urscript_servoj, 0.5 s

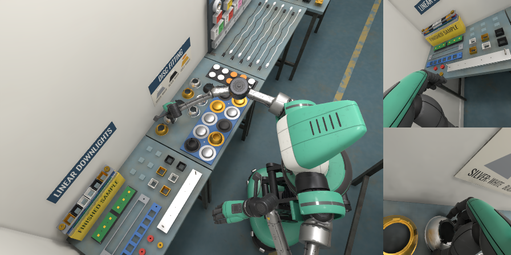R joints 115 33 -115 56 70 -76 91, 718 -364 17, 0 0 -100, 45 -89 0, 42, tips 15 6 125, 15 84 125, 6 44 73, -10 40 65, -22 39 59. L joints 107 73 -49 135 88 -101 59, 413 220 237, 0 0 -100, -100 0 0, 96, tips 15 12 123, 21 -106 124, 4 -106 125, -13 -107 122, -28 -104 102. Torso joints 139. Base. Camera 488 451 1318, 7 -49 -87, -100 -2 -7
servoj([1.9986, 0.5739, -2.0078, 0.9726, 1.2198, -1.3307, 1.5940]) # right
rq_move(142) # right
set_thumb([0.015, 0.006, 0.125]) # right
set_index([0.015, 0.084, 0.125]) # right
set_middle([0.006, 0.044, 0.073]) # right
set_ring([-0.010, 0.040, 0.065]) # right
set_little([-0.022, 0.039, 0.059]) # right
servoj([1.8709, 1.2741, -0.8630, 2.3616, 1.5304, -1.7701, 1.0218]) # left
rq_move(0) # left
set_thumb([0.015, 0.012, 0.123]) # left
set_index([0.021, -0.106, 0.124]) # left
set_middle([0.004, -0.106, 0.125]) # left
set_ring([-0.013, -0.107, 0.122]) # left
set_little([-0.028, -0.104, 0.102]) # left
set_torso([0.139])
set_base([0.000, 0.000, 0.0000])

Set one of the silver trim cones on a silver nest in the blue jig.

servoj([2.1341, 0.6143, -2.0166, 1.1109, 1.2566, -1.4424, 1.6123]) # right
rq_move(188) # right
set_thumb([0.016, 0.019, 0.124]) # right
set_index([0.016, 0.071, 0.125]) # right
set_middle([0.006, 0.044, 0.067]) # right
set_ring([-0.010, 0.040, 0.059]) # right
set_little([-0.021, 0.039, 0.054]) # right
servoj([1.8721, 1.2743, -0.8618, 2.3615, 1.5318, -1.7711, 1.0217]) # left
set_base([0.000, 0.000, -0.0001])
